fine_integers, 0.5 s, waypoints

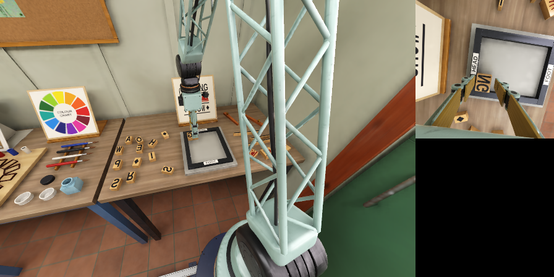R 626 -65 76, 0 0 -100, -96 28 0, 62. Base. Head -29 43. Camera 52 169 585, 64 -36 -68, -49 -87 0
62572,-6490,7638,-18822,25136,38,6195,0,0,0,-5141,7501

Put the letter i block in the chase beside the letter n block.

61806,3521,8302,-18755,25211,60,6195,4,14,0,-5115,7509
